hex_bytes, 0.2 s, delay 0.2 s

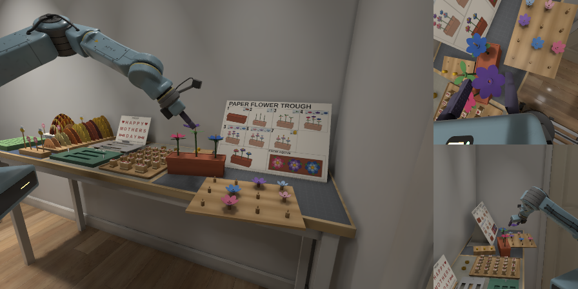R -76 102 607, 62 77 15, 24 0 -97, 60. Camera 1084, 0 26 97, 100 -2 0

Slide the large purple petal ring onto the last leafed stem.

7B96DD7B47FF7F98102C3
